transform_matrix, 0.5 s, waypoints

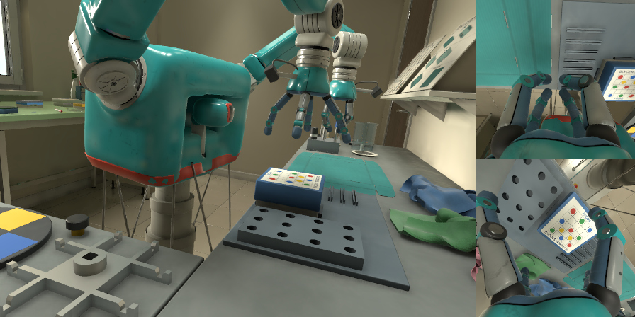R 373 -81 181, -1 -1 -100, -13 99 -1, 126, tips 0 -92 111, 68 0 123, 0 88 115, -82 0 119. L 395 193 177, -2 -1 -100, 81 -59 -1, 21, tips 0 17 123, 17 0 123, 0 -17 123, -17 0 123. Base. Camera 508 -655 250, -42 88 -22, 89 44 8
right matrix: -0.992 -0.128 -0.008 0.373 -0.127 0.992 -0.009 -0.081 0.009 -0.007 -1.000 0.181; gripper: 0.126; thumb: 0.000 -0.092 0.111; index: 0.068 0.000 0.123; middle: 0.000 0.088 0.115; ring: -0.082 0.000 0.119
left matrix: 0.586 0.810 -0.020 0.395 0.810 -0.586 -0.009 0.193 -0.019 -0.011 -1.000 0.177; gripper: 0.021; thumb: 0.000 0.017 0.123; index: 0.017 0.000 0.123; middle: 0.000 -0.017 0.123; ring: -0.017 0.000 0.123
base: 0.000 0.000 0.000

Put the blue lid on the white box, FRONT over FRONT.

done
